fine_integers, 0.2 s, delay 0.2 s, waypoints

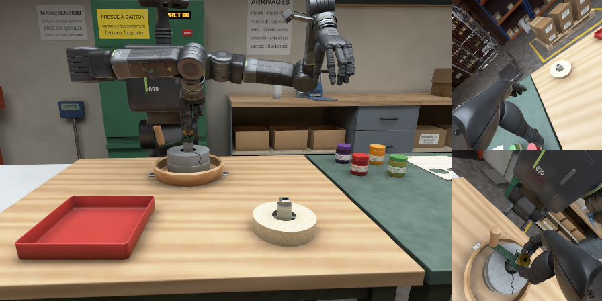R 343 88 150, 0 0 -100, -100 -7 0, 24, tips 14 26 124, 24 65 126, 6 65 125, -10 42 56, -22 42 51. L 452 463 298, 0 0 -100, -100 0 0, 96, tips 15 12 123, 21 -106 124, 4 -106 125, -13 -107 122, -28 -104 102. Camera 1224 105 326, -96 11 -27, 11 99 0
34257,8822,14956,-22934,21445,48,2387,1445,2604,12421,2376,6456,12552,600,6526,12544,-1041,4238,5608,-2188,4168,5099,45200,46298,29796,22211,-22211,11,9600,1508,1203,12307,2108,-10567,12423,401,-10620,12530,-1251,-10690,12154,-2810,-10437,10222

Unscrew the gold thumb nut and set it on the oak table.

34366,8365,17328,-22908,21472,15,915,1490,3751,12196,2281,5952,12441,595,5918,12335,-1063,4243,5586,-2120,4082,5165,45172,46283,29817,22207,-22187,-3,9600,1508,1203,12307,2107,-10567,12423,401,-10620,12530,-1251,-10690,12154,-2810,-10437,10222
